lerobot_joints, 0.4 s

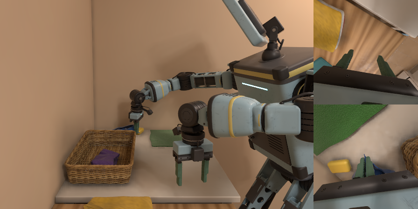R joints 100 56 -94 69 -96 76 -138, 550 -488 852, -1 -8 -100, 47 88 -7, 4. L joints 114 45 -100 100 -90 84 -33, 501 241 941, -2 4 -100, -100 -3 2, 71. Torso joints 449. Base. Camera 790 910 1337, -24 -94 -22, -97 24 3
{"right_j1.pos": 99.8, "right_j2.pos": 56.0, "right_j3.pos": -93.9, "right_j4.pos": 69.0, "right_j5.pos": -95.6, "right_j6.pos": 76.4, "right_j7.pos": -137.6, "right_grip.pos": 4, "left_j1.pos": 114.1, "left_j2.pos": 44.9, "left_j3.pos": -99.7, "left_j4.pos": 100.1, "left_j5.pos": -89.7, "left_j6.pos": 84.4, "left_j7.pos": -33.3, "left_grip.pos": 65, "t1.pos": 448.8, "forward.pos": 0.0, "left.pos": 0.0, "turn_left.pos": 0.0}

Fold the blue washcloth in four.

{"right_j1.pos": 109.3, "right_j2.pos": 55.6, "right_j3.pos": -94.3, "right_j4.pos": 84.1, "right_j5.pos": -101.6, "right_j6.pos": 92.5, "right_j7.pos": -117.3, "right_grip.pos": 0, "left_j1.pos": 114.8, "left_j2.pos": 44.2, "left_j3.pos": -100.4, "left_j4.pos": 98.1, "left_j5.pos": -88.2, "left_j6.pos": 89.1, "left_j7.pos": -8.5, "left_grip.pos": 84, "t1.pos": 449.6, "forward.pos": -0.1, "left.pos": 0.0, "turn_left.pos": 0.0}
